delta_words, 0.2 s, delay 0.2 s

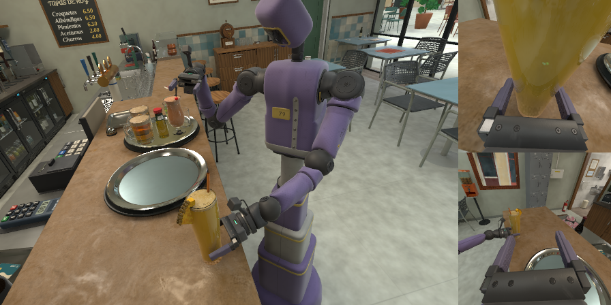R -167 225 765, -14 7 -99, -98 -18 13, 68. L -95 513 394, -90 21 -38, -39 0 92, 68. Camera 567, -5 53 85, 100 9 0

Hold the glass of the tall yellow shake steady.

R right 0 tipaway 0 L right 1 close 9
